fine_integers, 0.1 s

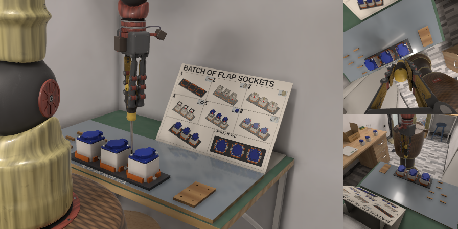R 505 170 253, 0 0 -100, -38 -93 0, 31. Camera -309 -507 559, 79 53 -31, 57 -82 5
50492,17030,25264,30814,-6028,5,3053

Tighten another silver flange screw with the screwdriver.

50391,17064,25011,29137,-11665,-5,2159
